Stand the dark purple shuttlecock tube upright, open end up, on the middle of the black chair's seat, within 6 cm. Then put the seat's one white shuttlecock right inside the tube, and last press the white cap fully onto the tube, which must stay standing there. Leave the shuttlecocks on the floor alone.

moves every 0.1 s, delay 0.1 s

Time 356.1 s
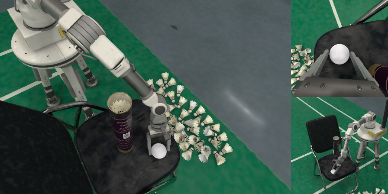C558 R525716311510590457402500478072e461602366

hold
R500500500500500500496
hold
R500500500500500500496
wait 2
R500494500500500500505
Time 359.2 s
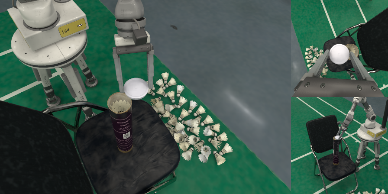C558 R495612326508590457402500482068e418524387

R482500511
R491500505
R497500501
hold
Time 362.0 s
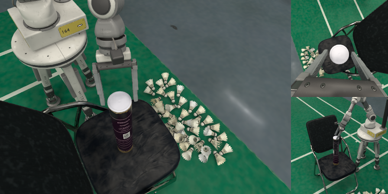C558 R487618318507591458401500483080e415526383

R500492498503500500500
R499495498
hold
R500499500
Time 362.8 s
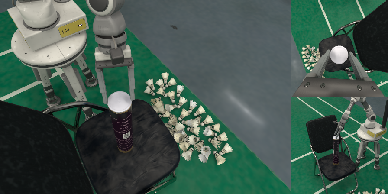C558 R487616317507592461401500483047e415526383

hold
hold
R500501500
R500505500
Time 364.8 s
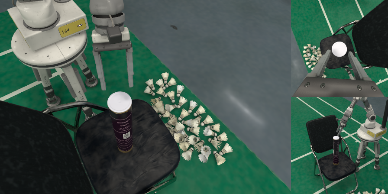C558 R486605325507592461401500483071e411521392

R497482517
R499488512
R499495505
hold
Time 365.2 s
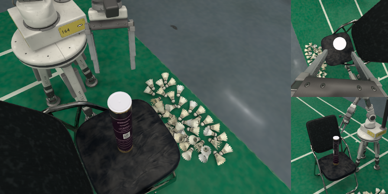C558 R485599331507592461401500483080e410518397

hold
hold
hold
hold
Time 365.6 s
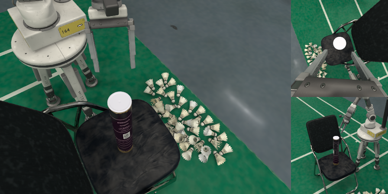C558 R485599331507592461401500483080e410518397

hold
hold
hold
hold
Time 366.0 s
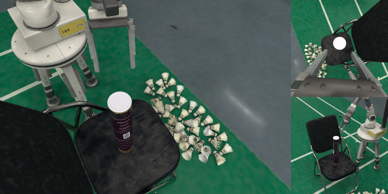C558 R485599331507592461401500483080e410518397

done
